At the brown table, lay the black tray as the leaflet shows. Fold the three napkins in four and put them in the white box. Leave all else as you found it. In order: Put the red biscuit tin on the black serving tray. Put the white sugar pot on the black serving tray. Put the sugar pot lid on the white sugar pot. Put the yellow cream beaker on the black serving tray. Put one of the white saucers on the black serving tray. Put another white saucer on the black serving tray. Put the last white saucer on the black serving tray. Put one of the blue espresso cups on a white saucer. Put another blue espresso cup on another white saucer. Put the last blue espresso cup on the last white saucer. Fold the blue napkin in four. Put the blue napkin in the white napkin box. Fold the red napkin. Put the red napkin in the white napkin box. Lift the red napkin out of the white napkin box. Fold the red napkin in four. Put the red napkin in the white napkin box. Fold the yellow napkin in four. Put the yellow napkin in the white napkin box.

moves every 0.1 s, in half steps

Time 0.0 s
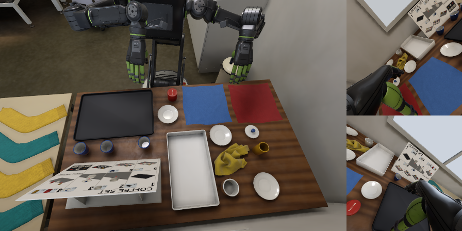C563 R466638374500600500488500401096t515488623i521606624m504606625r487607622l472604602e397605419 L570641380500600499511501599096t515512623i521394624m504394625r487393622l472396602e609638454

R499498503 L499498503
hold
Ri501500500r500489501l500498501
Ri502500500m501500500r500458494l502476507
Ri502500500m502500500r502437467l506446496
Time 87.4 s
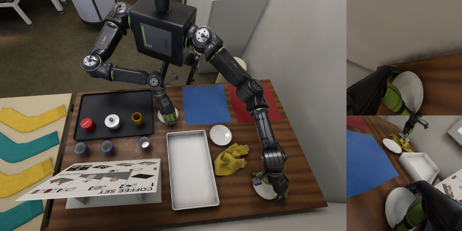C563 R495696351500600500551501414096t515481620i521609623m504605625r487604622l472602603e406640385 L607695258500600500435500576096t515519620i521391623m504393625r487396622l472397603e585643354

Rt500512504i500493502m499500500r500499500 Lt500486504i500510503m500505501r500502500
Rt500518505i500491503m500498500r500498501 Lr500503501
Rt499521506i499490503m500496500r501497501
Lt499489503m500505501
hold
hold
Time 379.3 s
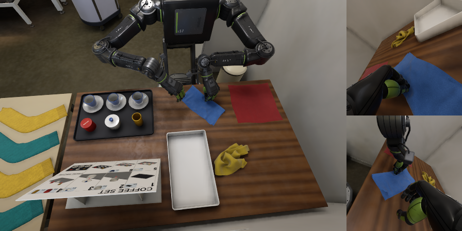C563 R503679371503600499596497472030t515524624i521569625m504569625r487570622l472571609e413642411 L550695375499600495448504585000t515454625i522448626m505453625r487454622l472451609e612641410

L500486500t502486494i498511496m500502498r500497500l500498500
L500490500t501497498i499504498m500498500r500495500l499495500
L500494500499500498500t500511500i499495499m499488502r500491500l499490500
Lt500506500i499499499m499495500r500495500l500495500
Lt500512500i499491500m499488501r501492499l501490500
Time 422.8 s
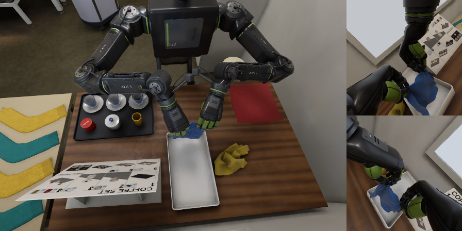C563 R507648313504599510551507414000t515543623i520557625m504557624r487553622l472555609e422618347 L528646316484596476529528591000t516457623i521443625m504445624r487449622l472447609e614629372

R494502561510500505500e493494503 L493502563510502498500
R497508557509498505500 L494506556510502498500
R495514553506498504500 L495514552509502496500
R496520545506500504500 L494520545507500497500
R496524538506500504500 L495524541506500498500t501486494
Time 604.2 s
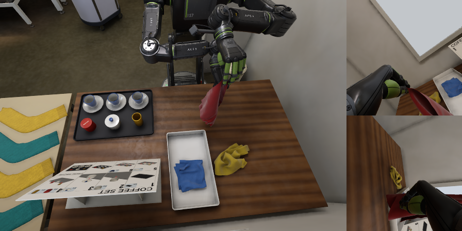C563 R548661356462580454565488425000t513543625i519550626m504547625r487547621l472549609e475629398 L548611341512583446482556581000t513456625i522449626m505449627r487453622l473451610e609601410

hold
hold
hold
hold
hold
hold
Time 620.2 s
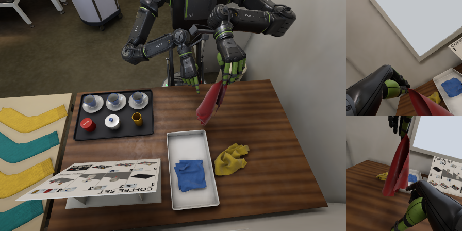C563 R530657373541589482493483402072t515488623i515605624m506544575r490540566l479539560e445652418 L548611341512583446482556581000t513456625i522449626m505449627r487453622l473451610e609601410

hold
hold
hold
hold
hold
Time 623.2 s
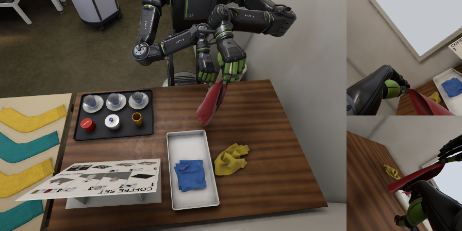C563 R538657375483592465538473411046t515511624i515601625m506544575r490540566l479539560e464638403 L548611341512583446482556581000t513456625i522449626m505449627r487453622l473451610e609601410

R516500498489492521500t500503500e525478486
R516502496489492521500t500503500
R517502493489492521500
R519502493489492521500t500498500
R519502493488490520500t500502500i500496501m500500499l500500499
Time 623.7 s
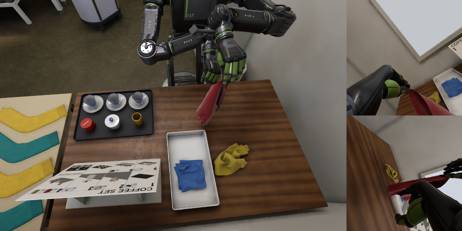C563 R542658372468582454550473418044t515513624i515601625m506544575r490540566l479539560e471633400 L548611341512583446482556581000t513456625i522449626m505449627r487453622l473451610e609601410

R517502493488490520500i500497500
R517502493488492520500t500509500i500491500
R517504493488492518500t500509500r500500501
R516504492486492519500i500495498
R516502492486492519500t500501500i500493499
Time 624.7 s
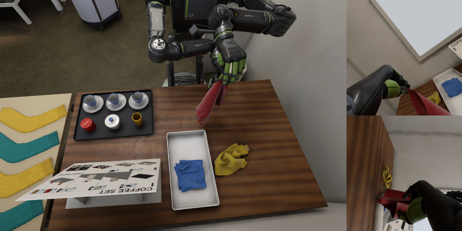C563 R551659366453553430571476434017t515525625i516571626m506543574r490540566l478539559e483628398 L548611341512583446482556581000t513456625i522449626m505449627r487453622l473451610e609601410

R509502496489494511500t500504500m500500501e510490498
R506500498492496507500t500502499i500497499e508492499
R502498499495498504500t500508498i500492498m500500499r500501498l501500499
R501500502t500503499i500496499m500500499r500500499l501500500
Rt501508498i501492498m500500498r500501498l500500499
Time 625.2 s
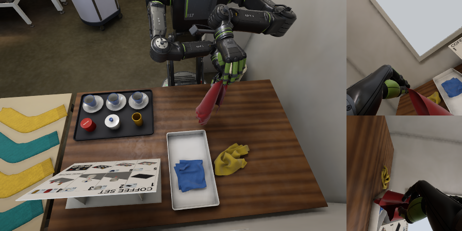C563 R552660365452547426574476437006t515532623i516562624m506543573r490540565l479539559e485627398 L548611341512583446482556581000t513456625i522449626m505449627r487453622l473451610e609601410

Rt501512497i502488497m500500497r500500497l500500497
Rt499496501i499504501m500500501r500500501l500500501
hold
Rl500500502
Rt500496501
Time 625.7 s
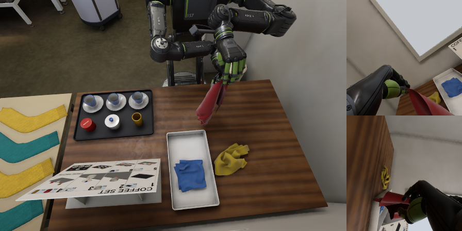C563 R552660365452547426574476437009t515529624i515564625m506543574r490540566l479539559e485627398 L548611341512583446482556581000t513456625i522449626m505449627r487453622l473451610e609601410

hold
hold
hold
hold
hold
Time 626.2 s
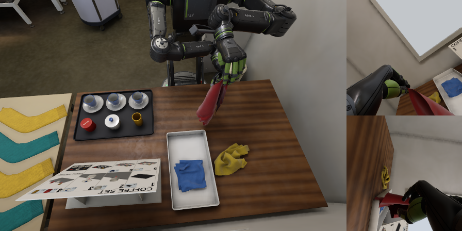C563 R552660365452547426574476437011t515528624i515564625m506543574r490540566l479539559e485627398 L548611341512583446482556581000t513456625i522449626m505449627r487453622l473451610e609601410

hold
hold
hold
hold
hold
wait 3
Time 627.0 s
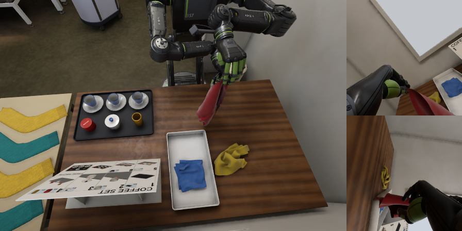C563 R552660365452547426574476437011t515528624i515564625m506543574r490540566l479539559e485627398 L548611341512583446482556581000t513456625i522449626m505449627r487453622l473451610e609601410

hold
hold
hold
hold
hold
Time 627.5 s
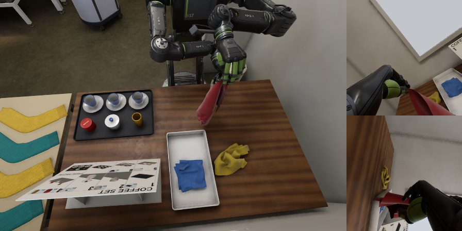C563 R552660365452547426574476437011t515528624i515564625m506543574r490540566l479539559e485627398 L548611341512583446482556581000t513456625i522449626m505449627r487453622l473451610e609601410

hold
hold
hold
hold
hold
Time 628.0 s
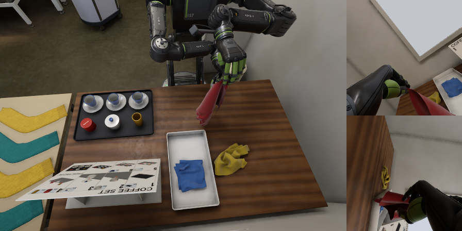C563 R552660365452547426574476437011t515528624i515564625m506543574r490540566l479539559e485627398 L548611341512583446482556581000t513456625i522449626m505449627r487453622l473451610e609601410

hold
hold
hold
hold
hold
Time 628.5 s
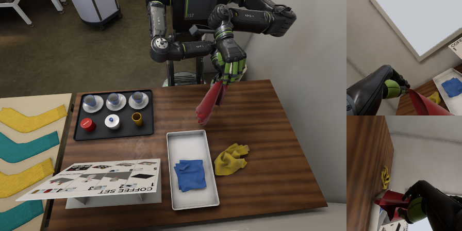C563 R552660365452547426574476437011t515528624i515564625m506543574r490540566l479539559e485627398 L548611341512583446482556581000t513456625i522449626m505449627r487453622l473451610e609601410

hold
hold
hold
hold
hold
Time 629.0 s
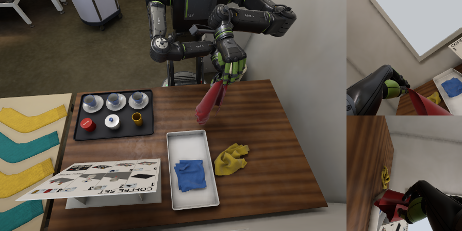C563 R552660365452547426574476437011t515528624i515564625m506543574r490540566l479539559e485627398 L548611341512583446482556581000t513456625i522449626m505449627r487453622l473451610e609601410

hold
hold
hold
hold
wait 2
R498500501 L499500503
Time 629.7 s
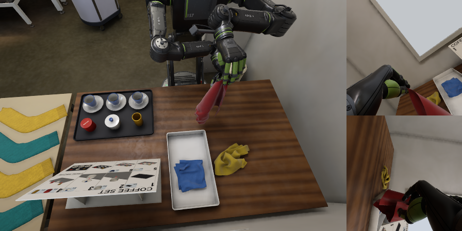C563 R552660365452547426574476437011t515528624i515564625m506543574r490540566l479539559e485627398 L548611341512583446482556581000t513456625i522449626m505449627r487453622l473451610e609601410

R498504501 L499502503
R499508503 L499508503
R500510504 L499512503
R500514504 L499516503
R499520503 L499518503
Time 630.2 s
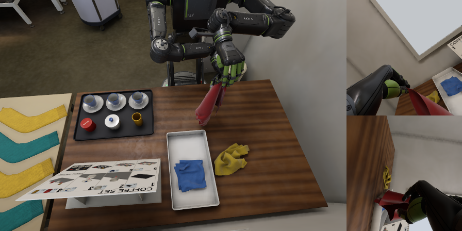C563 R552663366452547426574476437011t515528624i515564625m506543574r490540566l479539559e485628398 L548614341512583446482556581000t513456625i522449626m505449627r487453622l473451610e609603410

R499522503 L499520503
R499522503 L499522503
R499520503 L499522503
R500520504e501506502 L499520503
R500518504 L499516503
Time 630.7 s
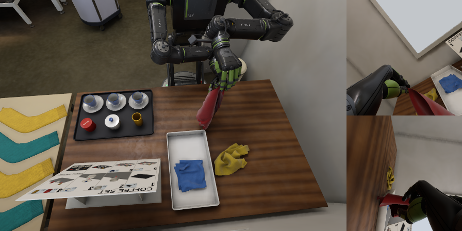C563 R552670366452547426574476437011t515528624i515564625m506543574r490540566l479539559e486632399 L548621341512583446482556581000t513456625i522449626m505449627r487453622l473451610e610606410

R499512503 L499512503
R499508503 L499508503e500502500
R499504503 L498504501e500498500
Le500498500
L499498503
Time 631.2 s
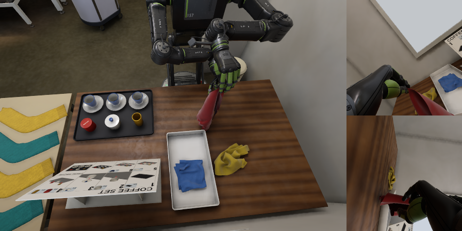C563 R552672366452547426574476437011t515528624i515564625m506543574r490540566l479539559e486633400 L548623341512583446482556581000t513456625i522449626m505449627r487453622l473451610e610607410

hold
hold
hold
hold
hold
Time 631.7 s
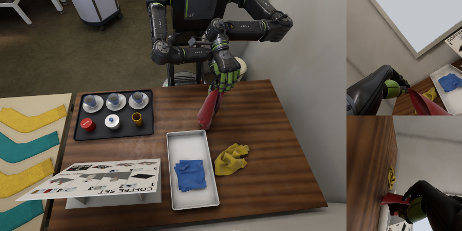C563 R552672366452547426574476437011t515528624i515564625m506543574r490540566l479539559e486633400 L548623341512583446482556581000t513456625i522449626m505449627r487453622l473451610e610607410

hold
hold
hold
hold
hold
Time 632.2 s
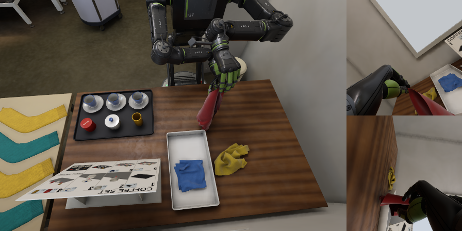C563 R552672366452547426574476437011t515528624i515564625m506543574r490540566l479539559e486633400 L548623341512583446482556581000t513456625i522449626m505449627r487453622l473451610e610607410

hold
hold
hold
hold
hold
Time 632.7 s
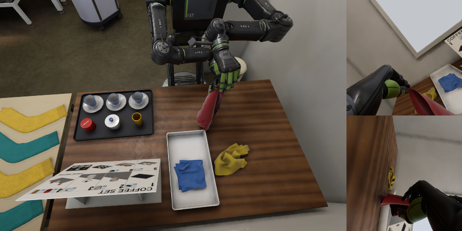C563 R552672366452547426574476437011t515528624i515564625m506543574r490540566l479539559e486633400 L548623341512583446482556581000t513456625i522449626m505449627r487453622l473451610e610607410

hold
hold
hold
hold
hold
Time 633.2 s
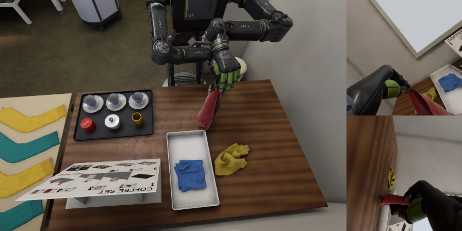C563 R552672366452547426574476437011t515528624i515564625m506543574r490540566l479539559e486633400 L548623341512583446482556581000t513456625i522449626m505449627r487453622l473451610e610607410

hold
hold
hold
hold
hold
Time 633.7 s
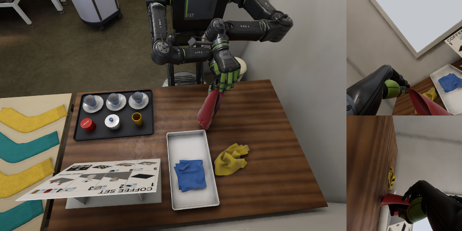C563 R552672366452547426574476437011t515528624i515564625m506543574r490540566l479539559e486633400 L548623341512583446482556581000t513456625i522449626m505449627r487453622l473451610e610607410

hold
hold
hold
hold
hold
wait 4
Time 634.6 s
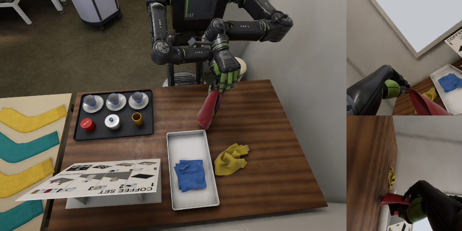C563 R552672366452547426574476437011t515528624i515564625m506543574r490540566l479539559e486633400 L548623341512583446482556581000t513456625i522449626m505449627r487453622l473451610e610607410

hold
hold
hold
hold
hold
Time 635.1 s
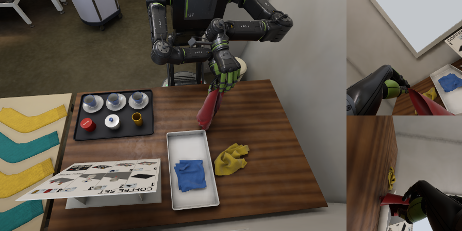C563 R552672366452547426574476437011t515528624i515564625m506543574r490540566l479539559e486633400 L548623341512583446482556581000t513456625i522449626m505449627r487453622l473451610e610607410

hold
hold
hold
hold
hold
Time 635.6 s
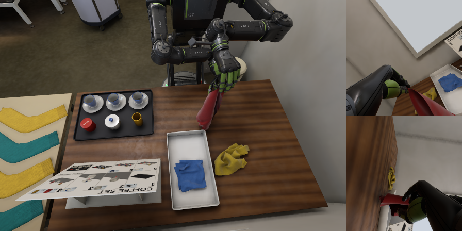C563 R552672366452547426574476437011t515528624i515564625m506543574r490540566l479539559e486633400 L548623341512583446482556581000t513456625i522449626m505449627r487453622l473451610e610607410

hold
hold
hold
hold
hold
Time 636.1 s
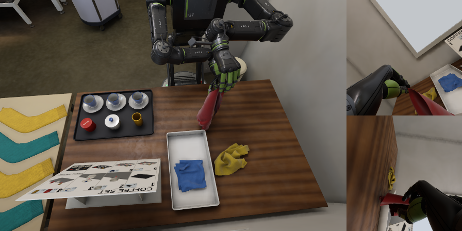C563 R552672366452547426574476437011t515528624i515564625m506543574r490540566l479539559e486633400 L548623341512583446482556581000t513456625i522449626m505449627r487453622l473451610e610607410

hold
hold
hold
hold
hold
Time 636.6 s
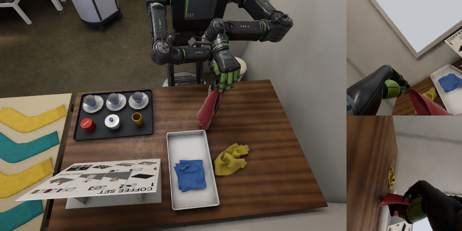C563 R552672366452547426574476437011t515528624i515564625m506543574r490540566l479539559e486633400 L548623341512583446482556581000t513456625i522449626m505449627r487453622l473451610e610607410

hold
hold
hold
R498498501500498500500i500501500
R496498501500494500500t500498500i500503500
R492498501501490502500
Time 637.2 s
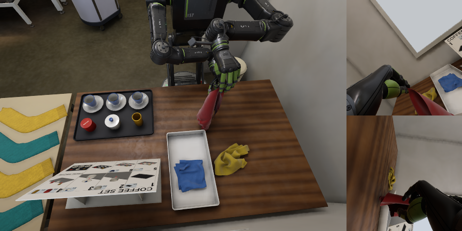C563 R552672366454547425575476439011t515528624i515565625m506543574r490540566l479539559e485633400 L548623341512583446482556581000t513456625i522449626m505449627r487453622l473451610e610607410

R489498500501486504500t500496500i499504500
R487498501501484504500
R487498501503482503500t500496500i499504500
R488498503503480503500i500503500
R486498501501480504500t500497500i500503500
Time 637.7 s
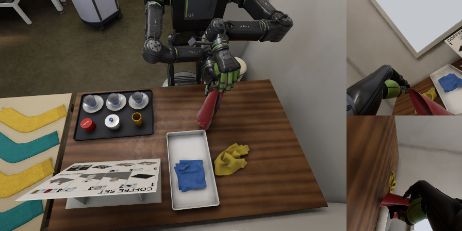C563 R549672366465548419585480451019t515523624i515571625m506543574r490540566l479539559e475629398 L548623341512583446482556581000t513456625i522449626m505449627r487453622l473451610e610607410

R487498499501482504500e462478496
R487498494501484502500i500502500e467480498
R487500490501488502500e470482499
R488500485
R488500481500498500500
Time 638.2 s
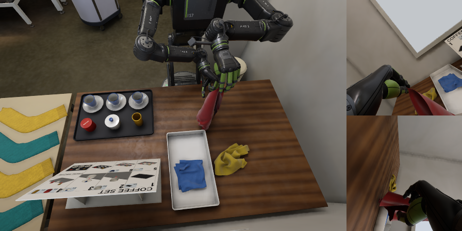C563 R546672363474548416591483462022t515521624i515573625m506543574r490540566l479539559e467624398 L548623341512583446482556581000t513456625i522449626m505449627r487453622l473451610e610607410

R487500479
R487502477
R487502477
R488500481
R492500484
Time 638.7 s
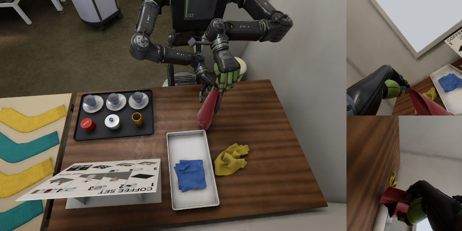C563 R543673357474548416591483462022t515521624i515573625m506543574r490540566l479539559e463624399 L548623341512583446482556581000t513456625i522449626m505449627r487453622l473451610e610607410

R496500489
R496498495
R497498499
hold
hold
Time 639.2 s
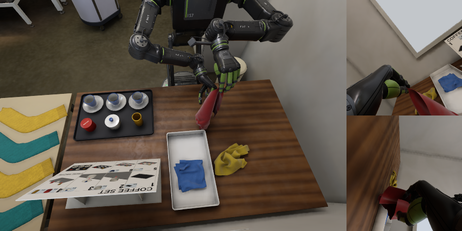C563 R542673355475548416591482463022t515521624i515573625m506543574r490540566l479539559e462624399 L548623341512583446482556581000t513456625i522449626m505449627r487453622l473451610e610607410

hold
hold
hold
hold
hold
